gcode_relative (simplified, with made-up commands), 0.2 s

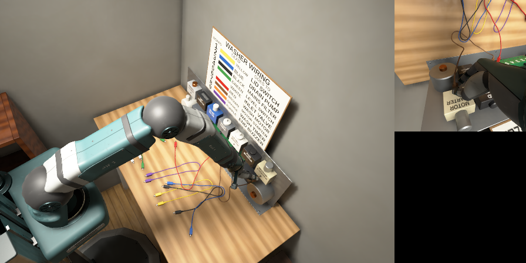R 653 -271 186, 60 -68 -43, 5 56 -82, 0, tips 15 36 124, 16 57 126, 7 45 64. Base. Camera 110 -425 1134, 44 40 -80, 73 -68 7

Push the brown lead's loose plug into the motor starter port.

G91 G1 X3.6 Y-1.3 Z0.5
